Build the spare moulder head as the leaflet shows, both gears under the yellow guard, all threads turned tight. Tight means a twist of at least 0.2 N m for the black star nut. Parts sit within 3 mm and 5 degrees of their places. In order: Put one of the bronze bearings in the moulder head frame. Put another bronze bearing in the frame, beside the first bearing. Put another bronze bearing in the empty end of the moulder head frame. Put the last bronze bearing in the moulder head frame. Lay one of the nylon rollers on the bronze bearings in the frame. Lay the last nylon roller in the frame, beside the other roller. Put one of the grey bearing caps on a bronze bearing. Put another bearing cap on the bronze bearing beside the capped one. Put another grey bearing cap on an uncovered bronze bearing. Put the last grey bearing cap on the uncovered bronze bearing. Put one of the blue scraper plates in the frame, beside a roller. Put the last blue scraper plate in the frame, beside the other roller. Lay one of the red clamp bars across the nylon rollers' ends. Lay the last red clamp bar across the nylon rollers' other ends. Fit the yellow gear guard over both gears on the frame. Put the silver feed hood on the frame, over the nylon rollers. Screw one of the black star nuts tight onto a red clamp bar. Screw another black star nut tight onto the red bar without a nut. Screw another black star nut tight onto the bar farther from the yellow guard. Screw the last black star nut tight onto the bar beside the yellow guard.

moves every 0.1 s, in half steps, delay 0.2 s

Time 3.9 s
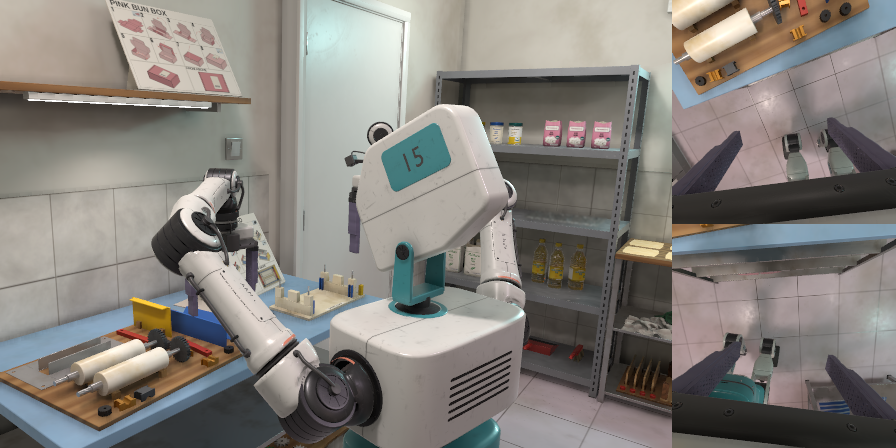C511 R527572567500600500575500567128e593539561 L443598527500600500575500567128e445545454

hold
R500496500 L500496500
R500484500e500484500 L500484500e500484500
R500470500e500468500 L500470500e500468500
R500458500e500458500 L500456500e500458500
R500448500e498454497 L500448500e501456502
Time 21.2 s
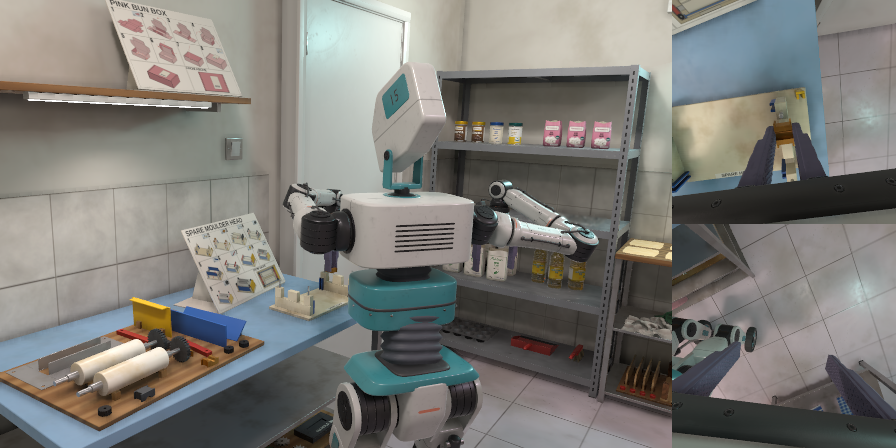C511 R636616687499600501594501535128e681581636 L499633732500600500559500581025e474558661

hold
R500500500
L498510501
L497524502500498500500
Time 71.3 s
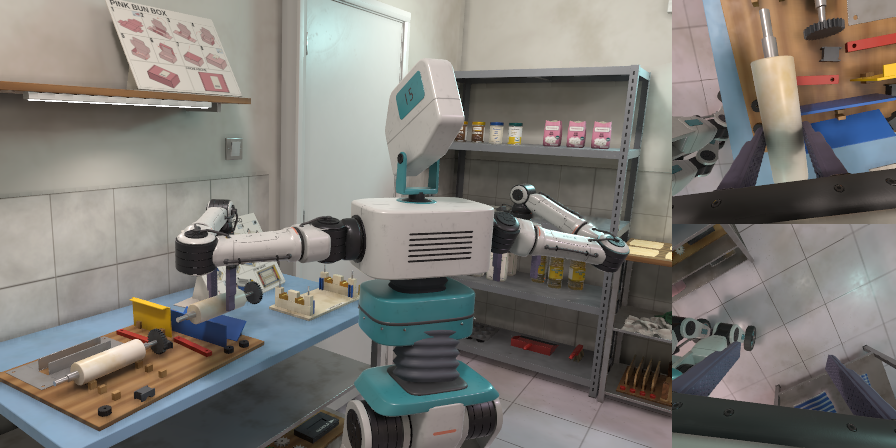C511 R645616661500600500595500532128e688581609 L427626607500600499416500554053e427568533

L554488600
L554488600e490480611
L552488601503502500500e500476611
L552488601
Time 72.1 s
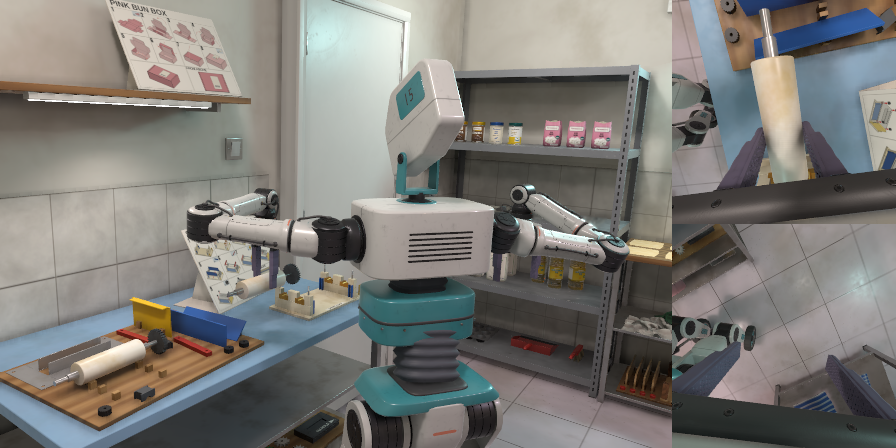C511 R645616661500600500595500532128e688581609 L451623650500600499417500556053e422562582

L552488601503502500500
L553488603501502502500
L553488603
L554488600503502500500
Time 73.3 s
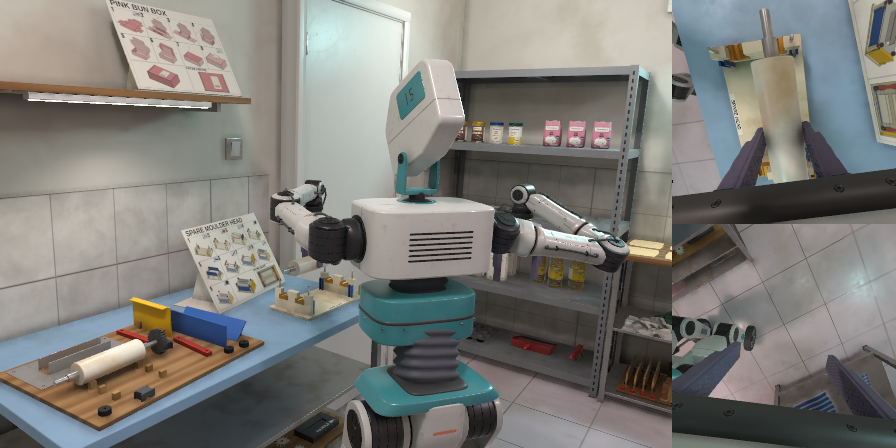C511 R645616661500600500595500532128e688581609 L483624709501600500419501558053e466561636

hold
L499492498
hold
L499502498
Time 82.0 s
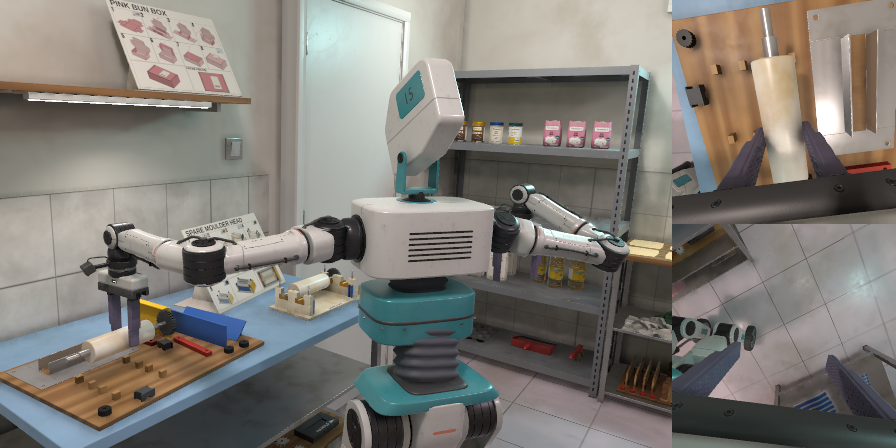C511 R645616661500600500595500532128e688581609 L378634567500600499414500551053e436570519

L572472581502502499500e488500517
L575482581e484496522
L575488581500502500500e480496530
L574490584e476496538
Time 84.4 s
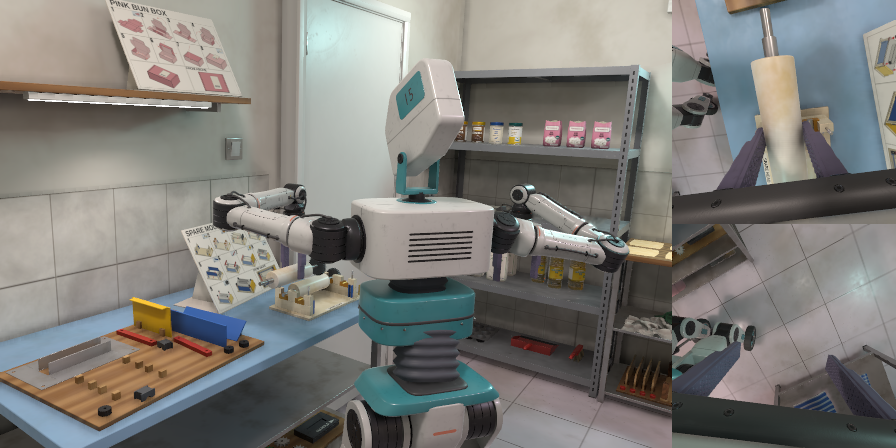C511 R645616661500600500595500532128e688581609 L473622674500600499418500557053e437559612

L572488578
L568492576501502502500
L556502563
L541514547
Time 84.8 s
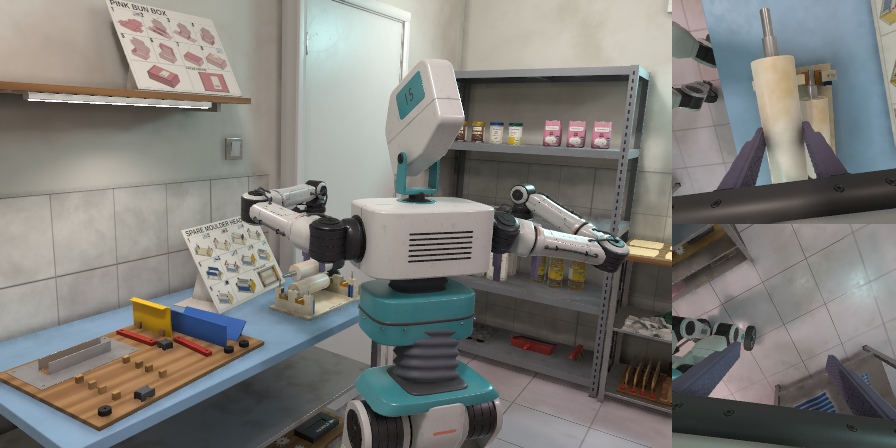C511 R645616661500600500595500532128e688581609 L487621689501600499419501558053e449559625

L519530525
L506540508
L497526500
L499504498
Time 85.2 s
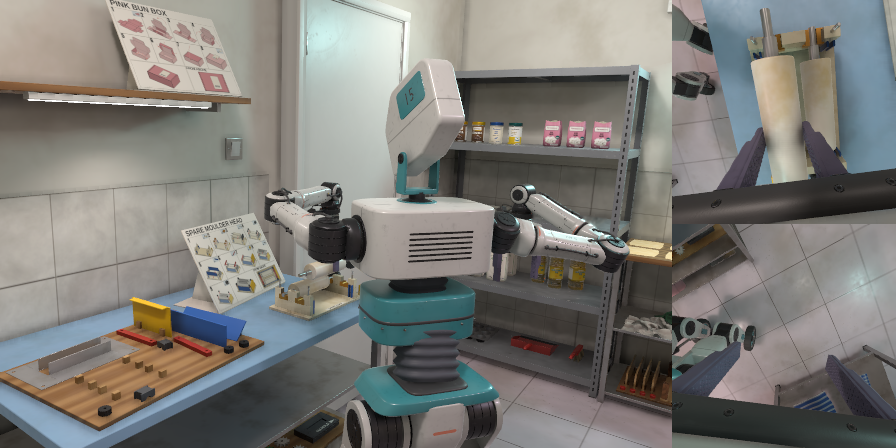C511 R645616661500600500595500532128e688581609 L497626700500600499419500558053e462562634

L499494498
hold
hold
hold
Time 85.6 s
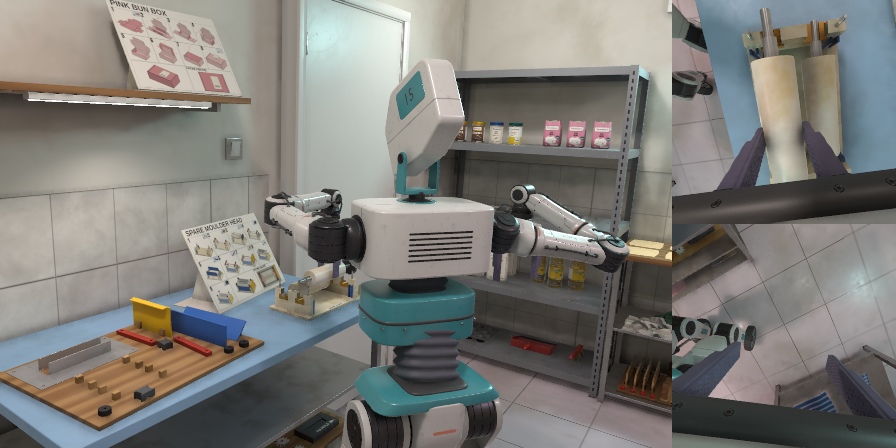C511 R645616661500600500595500532128e688581609 L497629700500600500419500558053e461563634

L500508500
L500522500
L499532498
L499534498
L502536499
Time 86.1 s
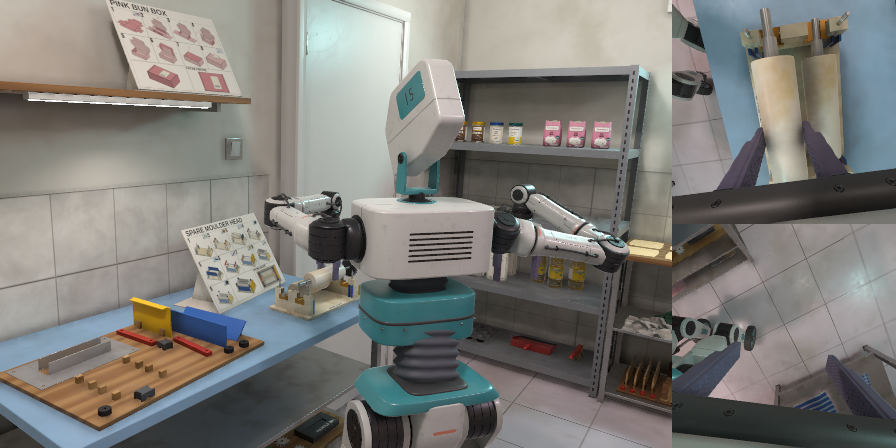C511 R645616661500600500595500532128e688581609 L497632700500600500419500558053e461564634

L502532499
L502526499
L500518500
L500508500
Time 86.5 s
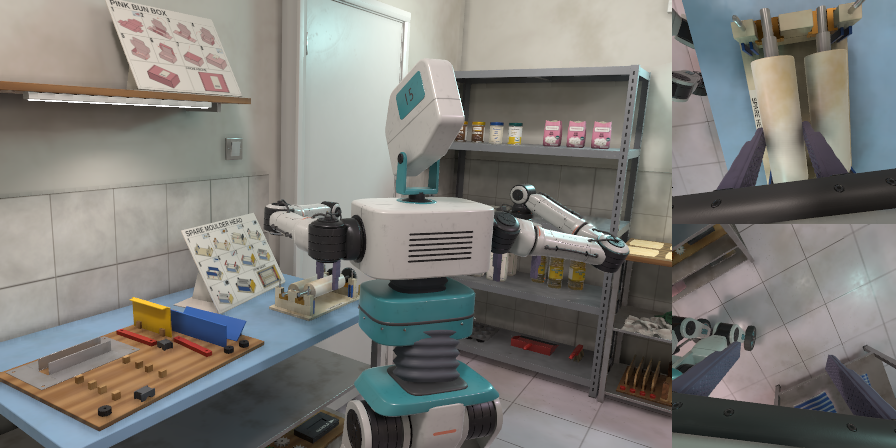C511 R645616661500600500595500532128e688581609 L497641700500600500419500558053e461569634

hold
hold
L500504497500500500510
L500504497500500500505
hold
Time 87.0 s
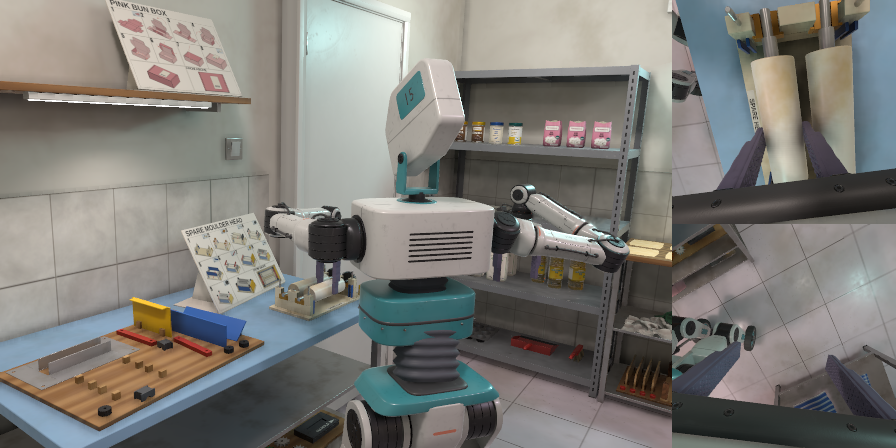C511 R645616661500600500595500532128e688581609 L497644700500600500419500559053e462570634

hold
hold
hold
L500496500
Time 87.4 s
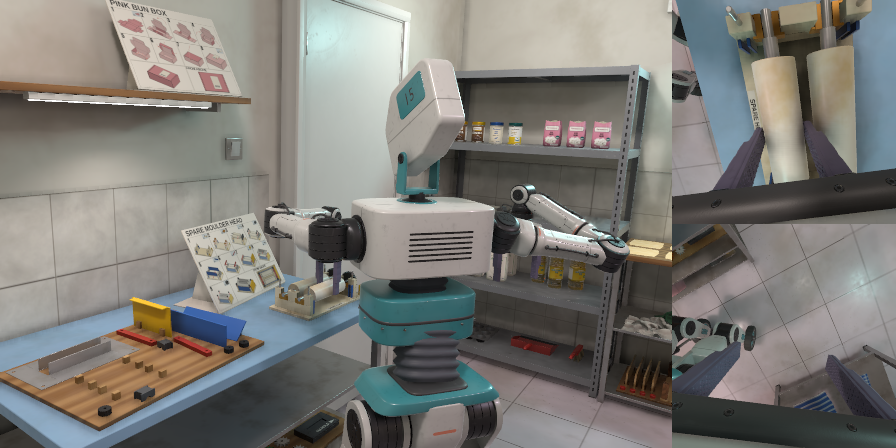C511 R645616661500600500595500532128e688581609 L497644700500600500419500559058e461570634

L500474500
L498448501
L493434498500502500500
L486432491500504500500
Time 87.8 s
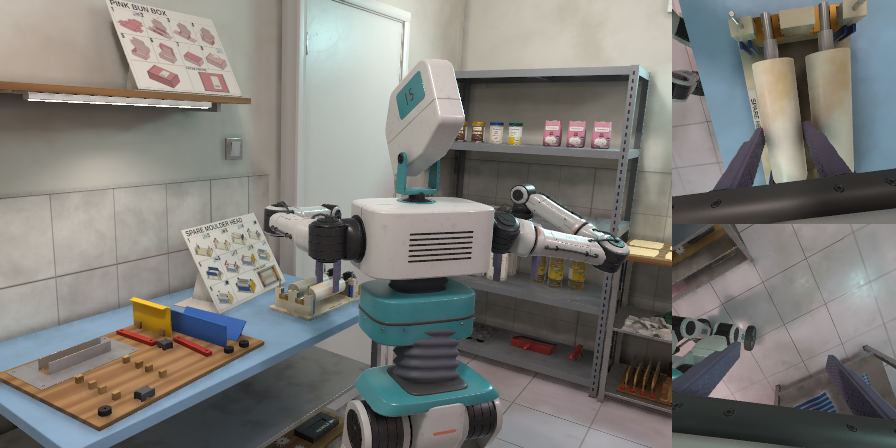C511 R645616661500600500595500532128e688581609 L497640700500600500419500559058e461569634

L465444477500508500500
L442462464500514500500
L421482452500518500500e431484449
L409494444497522500500
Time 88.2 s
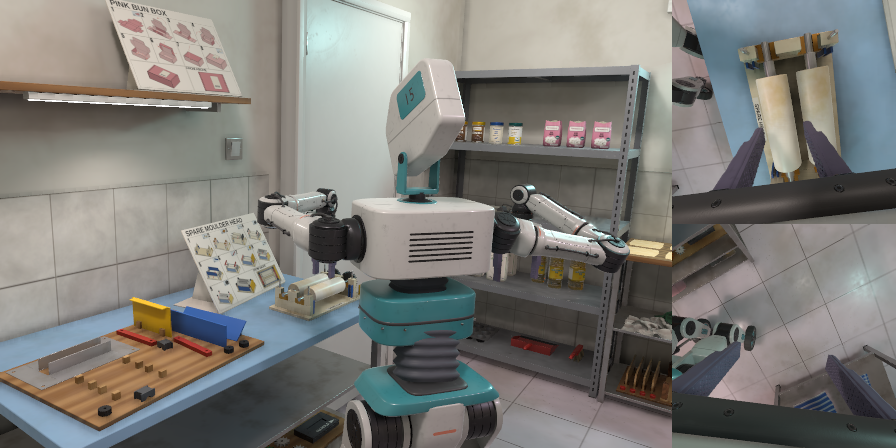C511 R645616661500600500595500532128e688581609 L489627695500600501423499564058e453562629

L403498443497524500500
L403498443500524500500
L401500443500526500500
L402502444498526501500
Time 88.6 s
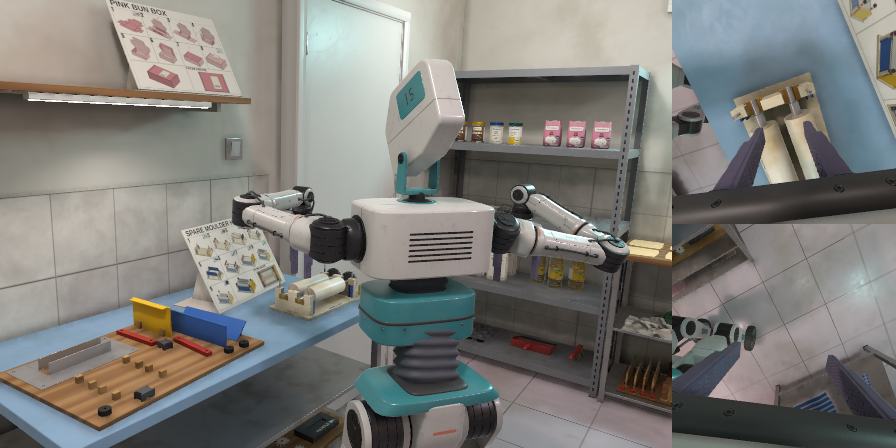C511 R645616661500600500595500532128e688581609 L472626685500600500433500575058e441561618

L401508447497526500500
L401514450497526500500
L399518451498524501500
L399518454501524502500
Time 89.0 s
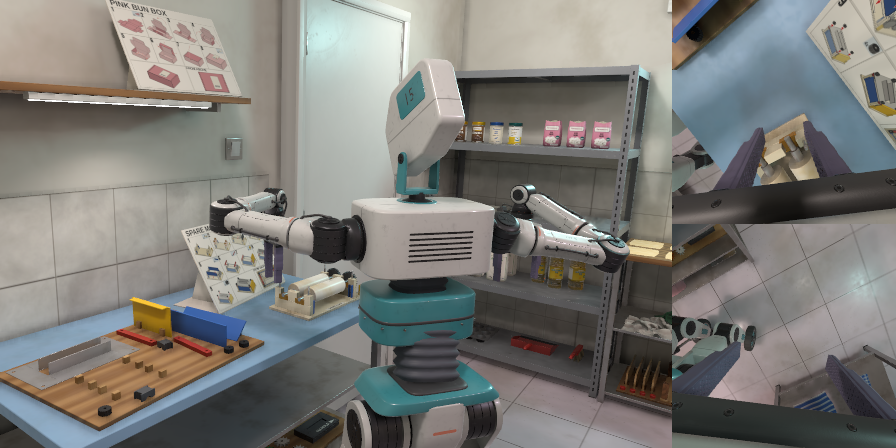C511 R645616661500600500595500532128e688581609 L447627671501600500451500587058e428563599

L398518455500526500500
L397516458498526501500
L395516462498524501500e490502460
L395518462500524500500e492502466
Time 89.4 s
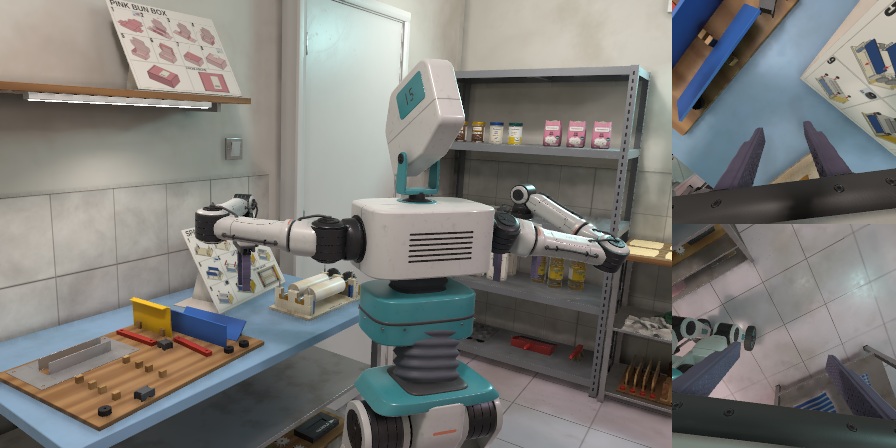C511 R645616661500600500595500532128e688581609 L428631662501600500466500594058e424565589

L395518462501524502500e494502472
L395518462500524503500
L396516466500522503500
L400518468500520500500
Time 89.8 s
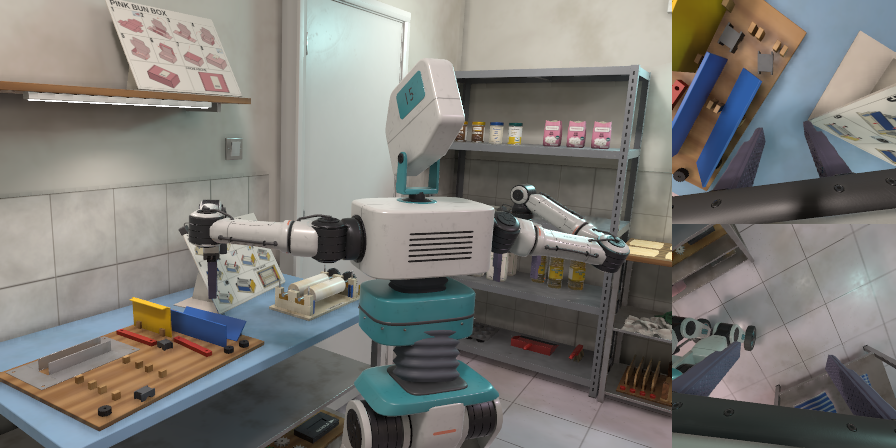C511 R645616661500600500595500532128e688581609 L402635653500600500486500599058e422566580

L415518472500518500500
L439516479500514503500
L467510490
hold
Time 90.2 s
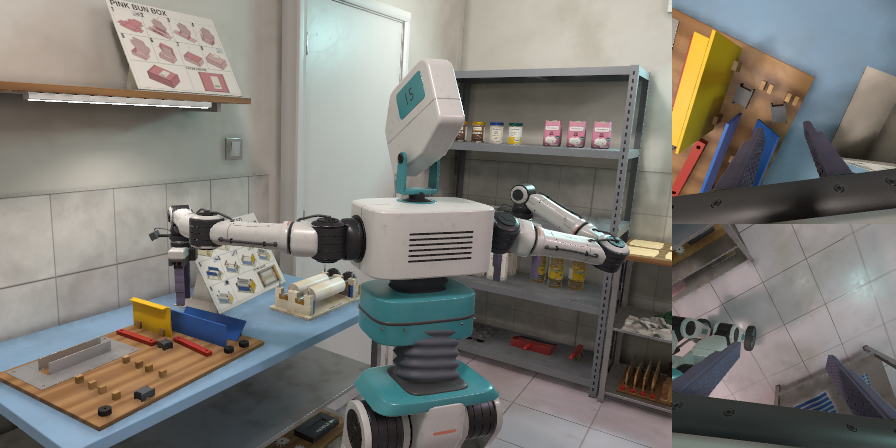C511 R645616661500600500595500532128e688581609 L385638647501600500498500600058e422568582

hold
hold
L500500500500500500473
hold
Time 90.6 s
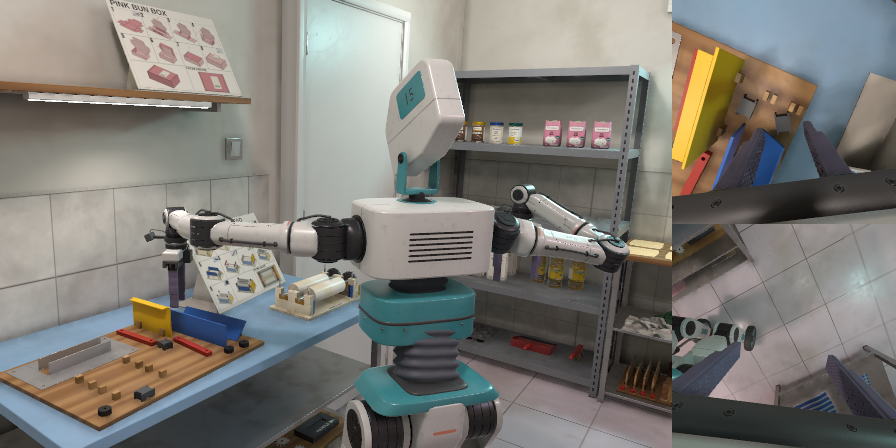C511 R645616661500600500595500532128e688581609 L383639646500600500500500600058e422568583

L500502500
L500504500500502500500
L499506498
L499510498
L500526497
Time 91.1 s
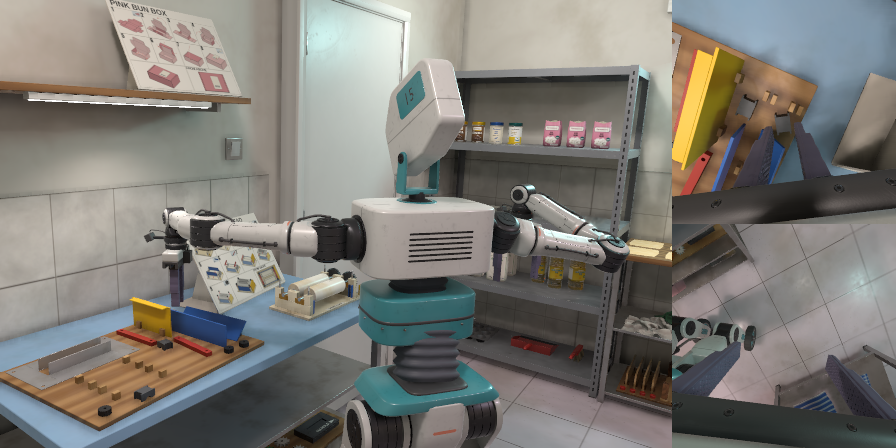C511 R645616661500600500595500532128e688581609 L383640646500600500500500600031e422568583

L502540499
L500544500
L500540500
L500524500
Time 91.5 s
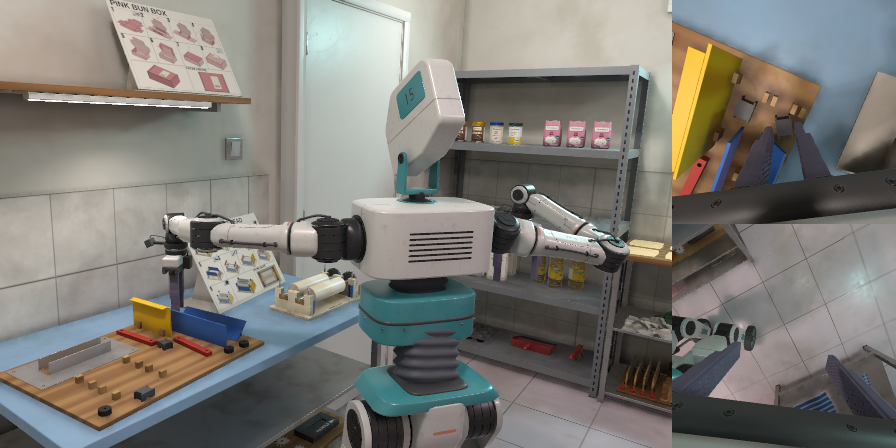C511 R645616661500600500595500532128e688581609 L383646646500600500500500600031e422571583

L500508500
hold
hold
L500500500500500500469
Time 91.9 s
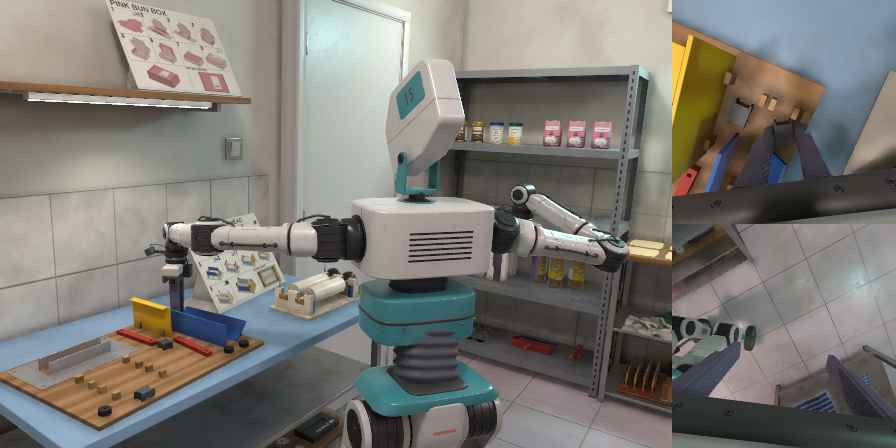C511 R645616661500600500595500532128e688581609 L383650646500600500500500600031e422572583

hold
hold
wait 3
L498486501
L498462501
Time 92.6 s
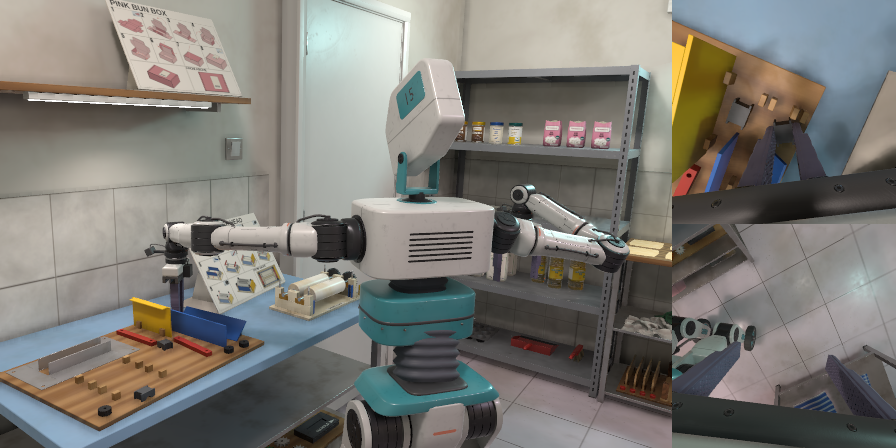C511 R645616661500600500595500532128e688581609 L383650646500600500500500600025e422572583

L500442500
L502436499
L507436502500502500500
L516434508500504500500
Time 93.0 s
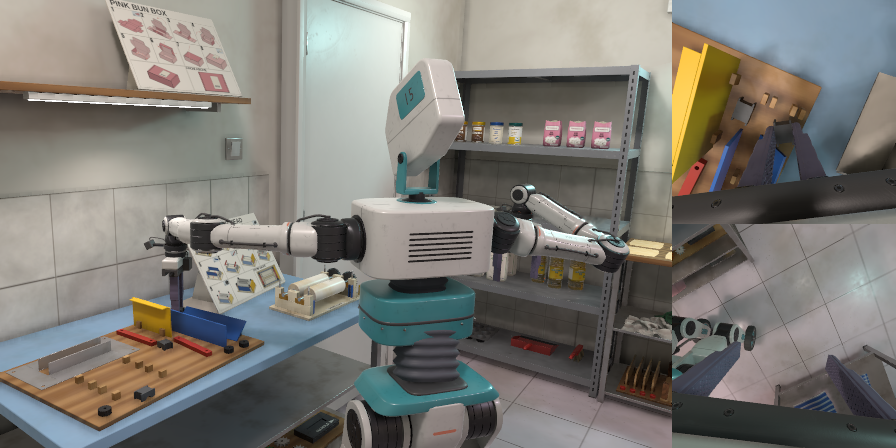C511 R645616661500600500595500532128e688581609 L382643646500600500500500600025e422570582

L537444515500506500500
L558462523499510498500
L577478534499514498500e502486506
L590488542500518500500
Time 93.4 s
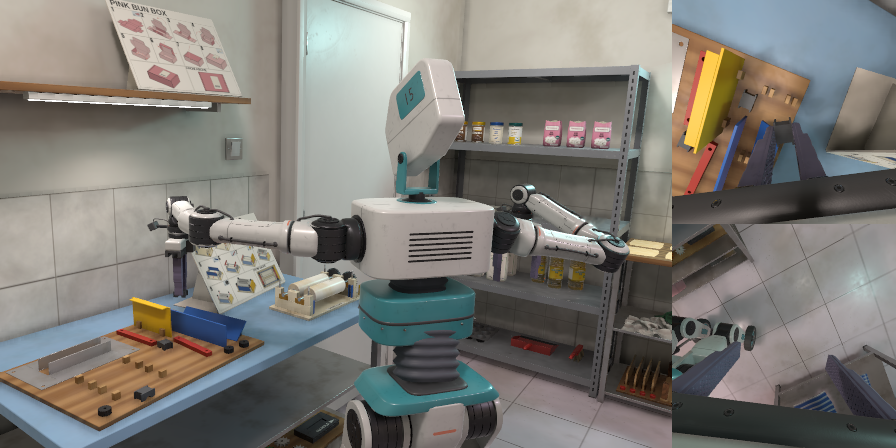C511 R645616661500600500595500532128e688581609 L388629648500600500504500600025e422565581

L596494543500520500500
L598494543500520497500
L598494543500522497500
L598494543500522500500
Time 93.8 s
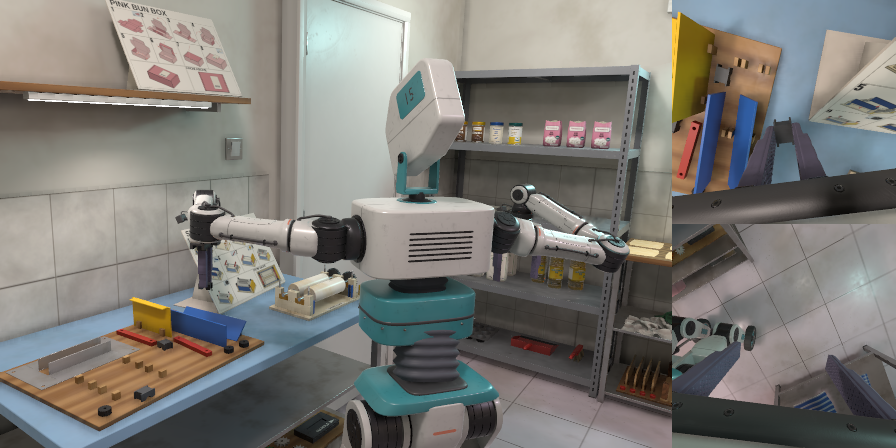C511 R645616661500600500595500532128e688581609 L405627656499600500516500599025e422564583

L598492543500522500500
L598492543499522498500
L597494544500524497500e521488550
L597494544502524499500
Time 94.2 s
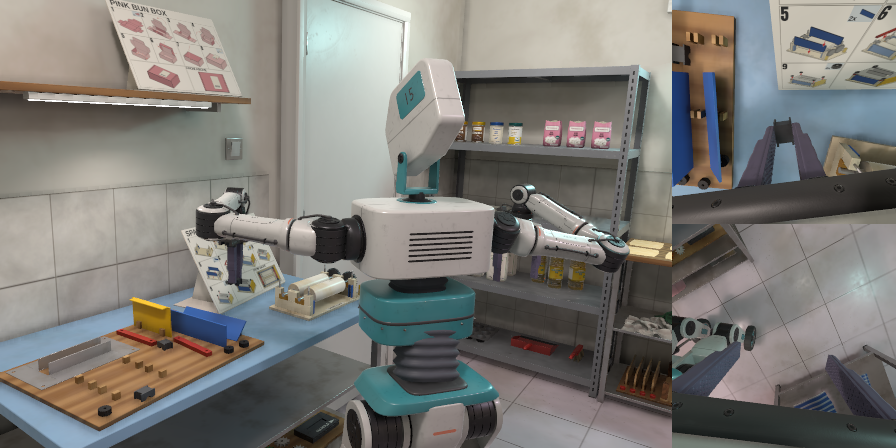C511 R645616661500600500595500532128e688581609 L426625665499600500532500595025e424563590

L596492543500524500500
L596492543500522500500
L585498538500520500500
L567508529502516499500
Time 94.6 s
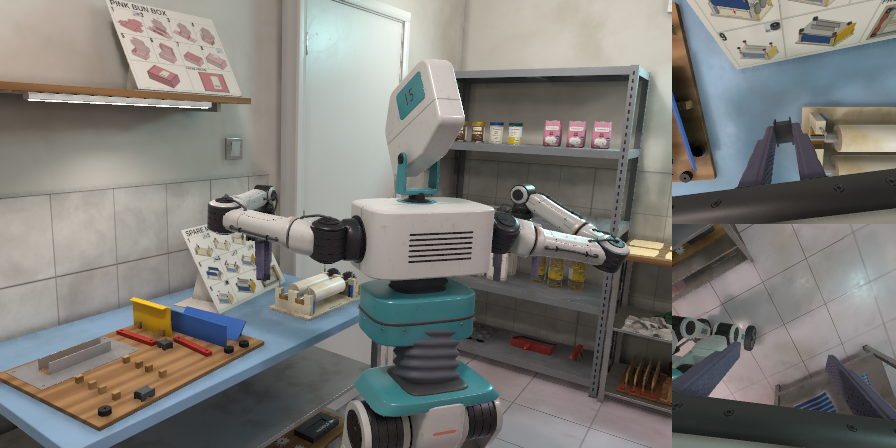C511 R645616661500600500595500532128e688581609 L447624675500600500548500588025e430561602

L542510518500510497500
L518506507
hold
hold
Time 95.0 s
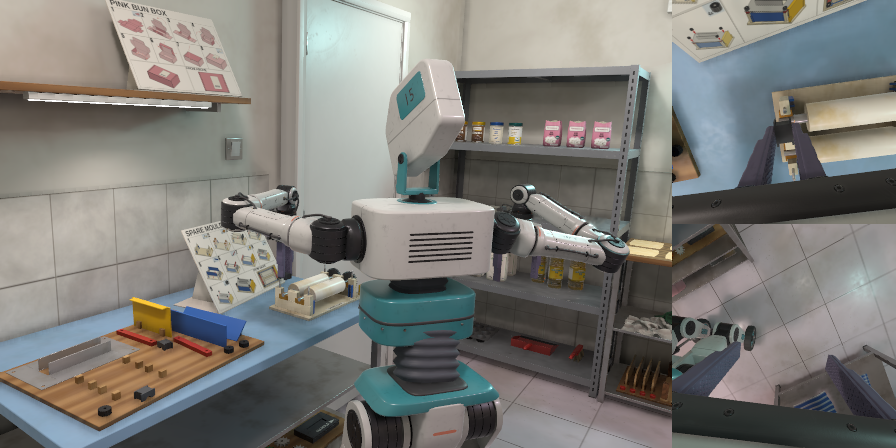C511 R645616661500600500595500532128e688581609 L462625681500600500558500581025e436562611

hold
L501508502
L501520502
L500532500
